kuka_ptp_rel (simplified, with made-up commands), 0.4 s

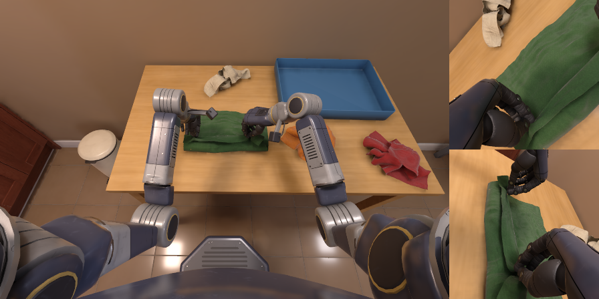R joints 26 26 -37 87 44 -80 -44, 505 -95 928, 2 3 -100, 51 86 3, 0, tips 15 50 120, 23 54 125, 4 55 125, -13 50 122, -27 52 110. L joints -21 25 14 88 -5 -89 -3, 509 110 921, -24 4 -97, -96 17 24, 0, tips 14 -51 120, 22 -53 125, 5 -54 125, -13 -49 122, -28 -52 109. Torso joints 677. Base. Head 0 60. Camera 101 0 1521, 50 0 -87, 0 -100 0

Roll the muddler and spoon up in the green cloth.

R: PTP_REL {A1 -1.24, A2 1.73, A3 0.37, A4 -4.14, A5 0.75, A6 2.53, A7 -1.05}
L: PTP_REL {A1 0.99, A2 3.07, A3 0.06, A4 -5.62, A5 -0.27, A6 0.91, A7 -0.62}
